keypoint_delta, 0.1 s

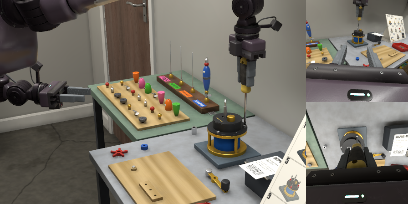R 239 462 1331, 0 100 0, 40 0 -92, 33. L -229 530 1443, 98 -1 -20, -20 0 -98, 49. Base. Camera 693, -1 36 93, 100 4 0

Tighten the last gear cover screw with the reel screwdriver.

R500504501523500472477500528 L501500500 B500500500
